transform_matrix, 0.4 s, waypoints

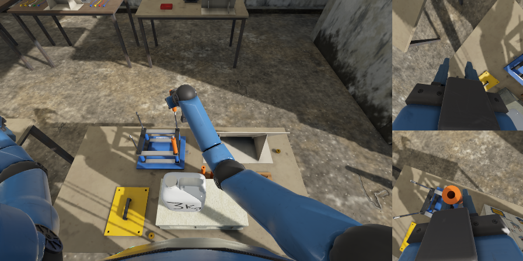R 711 111 365, 57 33 -75, 50 -87 1, 25. L 467 732 412, 5 19 -98, 45 -88 -15, 40. Base. Head 0 54. Camera 103 0 979, 58 0 -81, 0 -100 0
right matrix: 0.649 0.498 0.575 0.711 0.377 -0.867 0.326 0.111 0.661 0.005 -0.751 0.365; gripper: 0.025
left matrix: 0.892 0.450 0.050 0.467 0.434 -0.880 0.191 0.732 0.130 -0.149 -0.980 0.412; gripper: 0.040
base: 0.000 0.000 0.000
head: 0.001 0.948

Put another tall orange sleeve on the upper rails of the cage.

right matrix: 0.663 0.490 0.566 0.711 0.371 -0.872 0.320 0.112 0.650 -0.002 -0.760 0.356; gripper: 0.000
